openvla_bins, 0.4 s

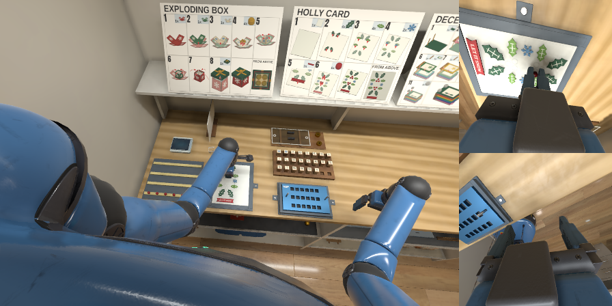R 529 221 808, 0 53 85, 92 33 -21, 94. L -4 98 991, 0 53 85, 9 -84 53, 10. Base. Head 23 58. Camera 919, 0 -53 -85

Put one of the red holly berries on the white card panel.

128 128 128 128 128 128 255 128 131 132 128 128 128 68 128 128 128 128 128
